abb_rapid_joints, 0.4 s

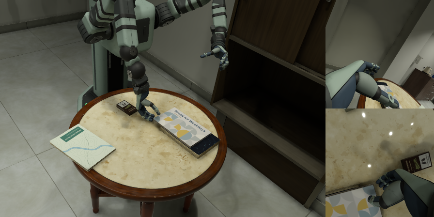R joints 143 -6 -13 114 -24 -12 155, 526 -196 579, 74 40 -54, -48 -27 -84, 35, tips 13 16 104, 18 63 105, 4 62 105, -11 64 102. L joints 139 40 12 117 -44 10 9, 535 90 757, 10 -99 -13, -99 -9 -7, 81, tips 13 10 103, 18 -89 104, 3 -89 105, -11 -90 102. Torso joints 339. Camera 1216 -830 1340, -57 56 -61, 64 76 10
T_ROB_R: MoveAbsJ [143.5,-5.9,-12.8,114.5,-23.6,-11.5,154.7], vmax, fine, tool0;
T_ROB_R: g_MoveTo 34.5;
T_ROB_R: Set_thumb [12.7,15.7,104.5];
T_ROB_R: Set_index [17.6,63.4,105.4];
T_ROB_R: Set_middle [3.8,62.3,104.9];
T_ROB_R: Set_ring [-10.7,63.9,102.1];
T_ROB_L: MoveAbsJ [138.9,39.5,12.1,116.6,-44.1,10.2,9.3], vmax, fine, tool0;
T_ROB_L: g_MoveTo 80.6;
T_ROB_L: Set_thumb [12.6,10.3,103.3];
T_ROB_L: Set_index [17.8,-89.0,104.3];
T_ROB_L: Set_middle [3.3,-89.5,105.3];
T_ROB_L: Set_ring [-10.6,-90.1,102.1];
Set_torso [339.3];

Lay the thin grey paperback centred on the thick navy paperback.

T_ROB_R: MoveAbsJ [144.9,-7.6,-9.1,115.9,-19.6,-10.2,162.7], vmax, fine, tool0;
T_ROB_R: g_MoveTo 41.2;
T_ROB_R: Set_thumb [12.7,15.2,104.2];
T_ROB_R: Set_index [17.6,63.7,105.6];
T_ROB_R: Set_middle [2.7,76.3,106.4];
T_ROB_R: Set_ring [-10.9,63.4,102.0];
T_ROB_L: MoveAbsJ [138.9,39.5,12.1,116.5,-44.0,10.2,9.4], vmax, fine, tool0;
